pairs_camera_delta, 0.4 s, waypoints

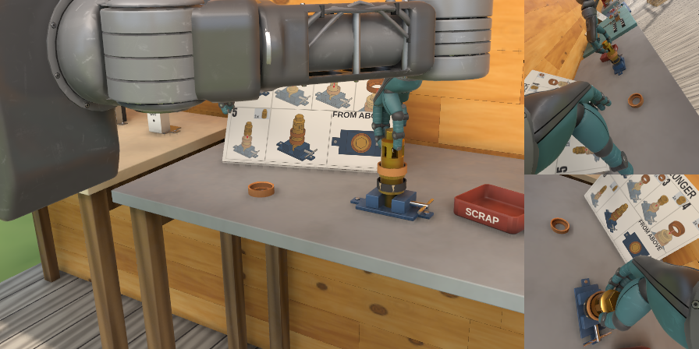R 244 -61 1145, 10 99 10, -19 -8 98, 35, tips 16 21 124, 24 72 125, 6 72 125, -10 43 56. L -133 -147 1336, 5 94 34, -96 -5 29, 96, tips 15 12 123, 21 -106 124, 4 -106 125, -13 -107 122. Base. Camera 483, -4 -94 -34

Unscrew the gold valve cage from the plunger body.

R: position x=+4 y=-1 z=+0 rotation rx=-2.4 ry=-47.0 rz=-17.8 grip=-15 thumb thumb_x=-3 thumb_y=+25 thumb_z=-7 index index_x=-2 index_y=-13 index_z=-3 middle middle_x=-1 middle_y=-9 middle_z=-3 ring ring_x=+0 ring_y=+0 ring_z=+0 | L: position x=+1 y=-1 z=+0 | base forward=+0 left=+0 turn_left=+0.0
